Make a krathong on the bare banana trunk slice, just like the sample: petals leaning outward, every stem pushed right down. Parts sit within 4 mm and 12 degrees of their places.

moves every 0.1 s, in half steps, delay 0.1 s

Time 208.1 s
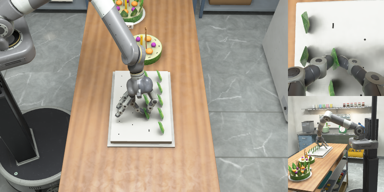C553 R508802462518593468402519499003t500484676i530617664m500510678r470620661e436685543

R500490500i500495503r500492506
R500480500i500496503r500492506
R498470499i500493504r500492505
R498464499i500493504r500492505
R500468500i500496502r500492505
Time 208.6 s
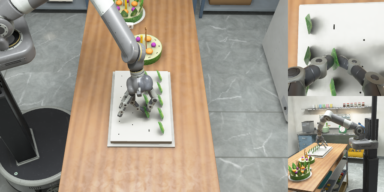C553 R507797462518593468402519500002t500484676i530607671m500510678r470608670e434682544

R502478501i500495503r500492504
R502490501i500494503
R500496500
Ri500497501r500495502
Ri500497501
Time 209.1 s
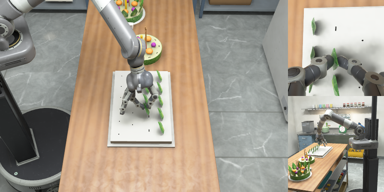C553 R508793462518593468402519499002t500484676i530598675m500510678r470598675e433681545

R500498500
R500488500i500497501
R500474500
R498456505500494500500e479466497
R497440516500482500500
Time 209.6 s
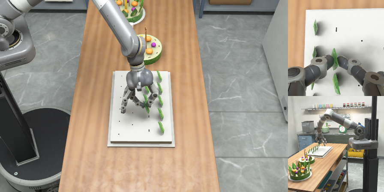C553 R508787462519593468402519498002t500484676i530595676m500510678r470595676e431677545

R495434535500460500500
R493440554500440500500
R491452564500430500500
R492462567502426501500
R494470567502424501500
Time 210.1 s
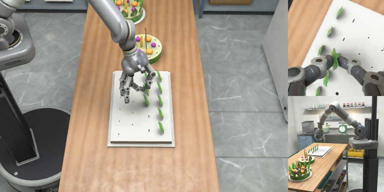C553 R506773477533593482418519446002t500484676i530595676m500510678r470595676e414656536

R495474566502422501500
R495478566502424501500
R495480566502424501500
R496484568502422501500
R497486569504422502500
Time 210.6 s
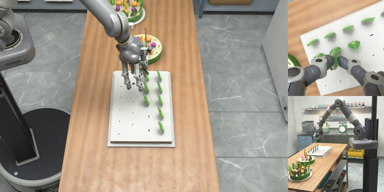C553 R505767496536593508476518405002t500484676i530595676m500510678r470595676e404647522

R496490566504422502500
R496490566504424502500
R498492567504424502500
R499494570502422501500
R497498569502422501500
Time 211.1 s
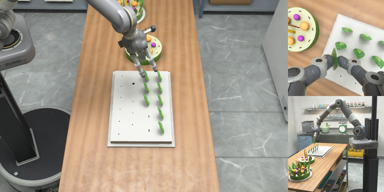C553 R503764515521593531547518413002t500484676i530595676m500510678r470595676e407649516

R497496569501424503500
R499498570501424503500
R499500570502424501500
R499500570502424501500
R498500572501424503500
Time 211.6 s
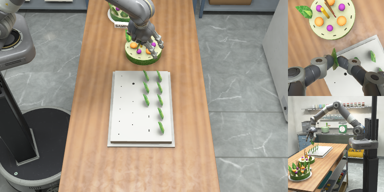C553 R502763535494593537593519467002t500484676i530595676m500510678r470595676e417657516

R498502573501424503500
R497504575500422500500
R498504573500424500500
R497506575499424502500
R497508575499424502500
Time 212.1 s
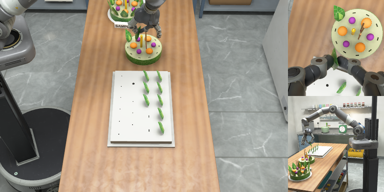C553 R501764554470593523590520538002t500484676i530595676m500510678r470595676e428669525

R498510573500424500500
R495512574500424500500
R493514574500422500500
R494516576500422500500
R494518576500424500500
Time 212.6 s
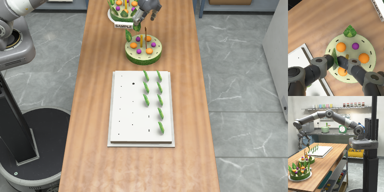C553 R499767574463593497541519589002t500484676i530595676m500510678r470595676e435682542

R493524574498424499500
R491532573498424499500
R492542571498428499500
R493550565500434500500
R495558544500452500500
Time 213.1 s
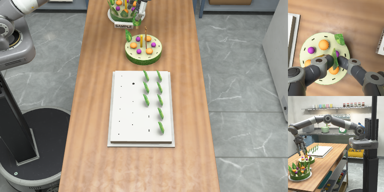C553 R497777594473593473474520594002t500484676i530595676m500510678r470595676e434694560

R496562523501474498500
R499550506501490498500
R501532503
R502514501
R500504500
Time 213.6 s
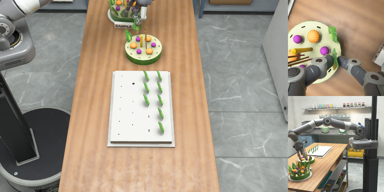C553 R497789597477593470462520590002t500484676i530595676m500510678r470595676e435698563

hold
hold
R500508500
R500518500498500499500
R500522500
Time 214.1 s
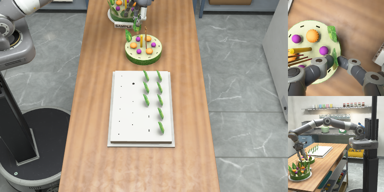C553 R497790596477593470463521590002t500484676i530595676m500510678r470595676e435699563

R499518502
R500514500
R500512500
R500512500
R500514500
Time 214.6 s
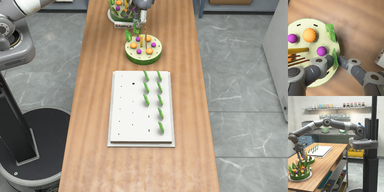C553 R497795597478593469463521590002t500484676i530595676m500510678r470595676e435701564

R500516500
R500516500
R500518500
R500518500
R500510500m500490496
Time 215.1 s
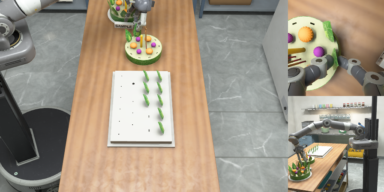C553 R497799597478593469463521590002t500484676i530595676m500510678r470595676e436704564

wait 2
Rt500506497m500492497
Rt500502499m500497499
Rt500499500m500501500
Rt500498500m500502500
Rt500497500m500503500
Rt500495500m500504500
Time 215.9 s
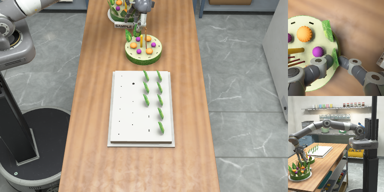C553 R497800597478593469463521590006t500483676i530595676m500512678r470595676e436704564

Rt500490500i500514493m500511500r500514493
Rt500493500i500520489r500520489
Ri500522486m500507500r500522486
Ri500516489r500516489
Ri500511491r500511491
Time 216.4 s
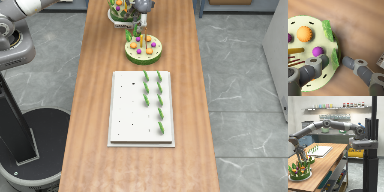C553 R497800597478593469463521590025t500475676i530615665m500523678r470615665e436704564

R500498500i500506495r500506495
R500496500i500502498r500502498
R500488500
R500476500i500505496r500505496
R499458497500502500500
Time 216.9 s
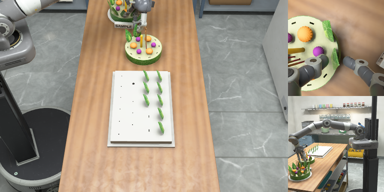C553 R497798597478593469463521590025t500474676i530621660m500523678r470621660e436703564

R499446493500508500500i500503497r500503497
R502440477501526498500
R505442460500544496500e502458457
R505444445501560494500e503450440
R503446440501570494500
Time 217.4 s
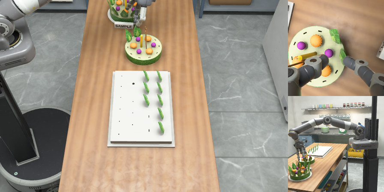C553 R498783591474593476486521597025t500474676i530624657m500523678r470624657e435691555

R505448436501574494500
R505454436501574494500
R503458435498574495500
R502460437496572494500
R502462437496572494500
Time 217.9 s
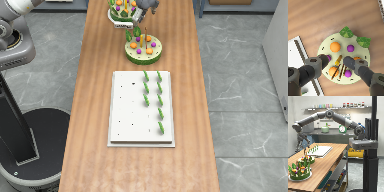C553 R499770574470595496554521582025t500474676i530625657m500523678r470625657e431675539

R502462437495574496500
R502464437495574498500
R502468437493572497500
R502470437493572497500
R501470439492574499500
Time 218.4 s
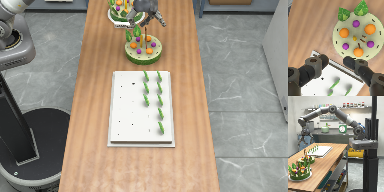C553 R500761557477597509595520525025t500474676i530625657m500523678r470625657e423663530

R503472440493574501500
R503474440493572501500
R501476439493572501500
R501476439492572503500
R503478440492572503500
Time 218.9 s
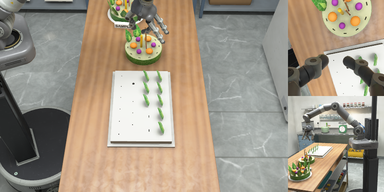C553 R500753540486598516588520456025t500474676i530625657m500523678r470625657e416656526

R503480440494574504500
R502482442495574506500
R503482440495572506500
R503486440497572507500
R503488440497572507500
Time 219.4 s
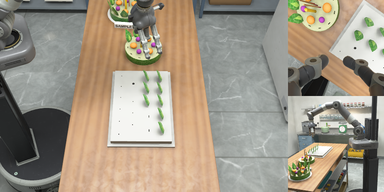C553 R501748523493598518536520409025t500474676i530625657m500523678r470625657e412653524

R501490439499572508500
R503492440499574508500
R503496440501574507500e499498487
R503498440501572507500e500498485
R502502437503572508500
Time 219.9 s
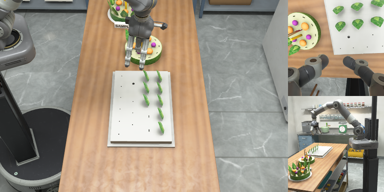C553 R502746507499598521466520408025t500474676i530625657m500523678r470625657e412653521

R501508439504574506500
R500516441504574506500
R500520441505572504500
R502530442505572502500
R502546442505570502500
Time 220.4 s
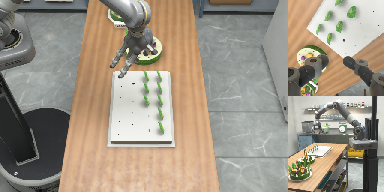C553 R503750490509597523414519453025t500474676i530625657m500523678r470625657e414654519

R502568448505562502500
R502586457504552500500
R500598471503534499500
R499600488500516500500
R499594497
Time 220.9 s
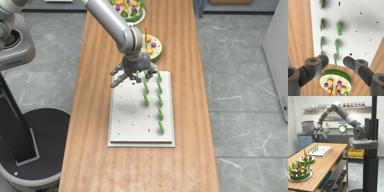C553 R504772479518596521402518499026t500474676i530625657m500523678r470625657e422662517

R499580502
R499554502
R499532502
hold
R500504500
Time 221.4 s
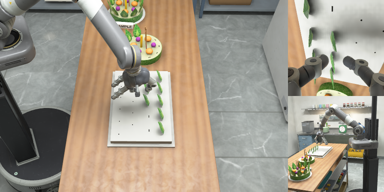C553 R504788479518596521402518500026t500474676i530625657m500523678r470625657e427667516

hold
hold
R502506501
R504514502
R506530501501502498500
R511540500
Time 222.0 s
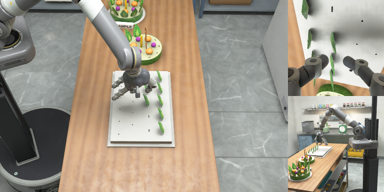C553 R504790479518596521402519500026t500474676i530625657m500523678r470625657e428669516

R513546501
R513544501
R508532501
R504518500
R503510499
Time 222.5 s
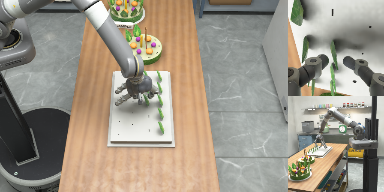C553 R507801479519596521402519500026t500474676i530625657m500523678r470625657e433676514

hold
hold
Rt500504500m500495500
Rt500505500
Rm500495500
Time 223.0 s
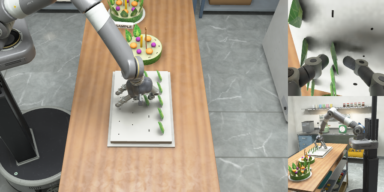C553 R507802479519596521402519500022t500476676i530625657m500521678r470625657e433676514

Rt500505500m500494500
R500500500t500505500m500495500
Rt500505500m500494500
Rt500505500m500494500
Rt500505500m500494500
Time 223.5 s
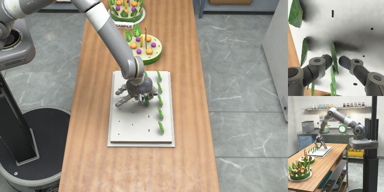C553 R508802479519596521402519500007t500483676i530625657m500513678r470625657e433676514

Rt500499500m500494500
Rt500502499i500499501m500496498r500499501
Rt500505497i500494505m500492495r500494505
Rt500509496i500493506m500489494r500493506
Ri500492506m500490495r500492506
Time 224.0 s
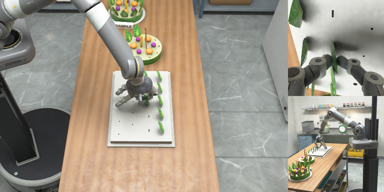C553 R508802479519596521402519500003t500484676i530622659m500510678r470622660e433676514

R500490500i500492506r500492506
R500480500i500492506r500492506
R499470502i500492505r500492505
R499466502i500492505r500492505
R500468500i500492505r500492505
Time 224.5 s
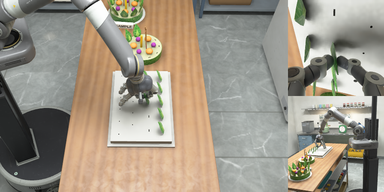C553 R508797479519596521402520500002t500484675i530609668m500510678r470609668e431673515

R500476500i500492505r500492505
Ri500492505r500492505
R500498500i500493504r500493504
hold
hold
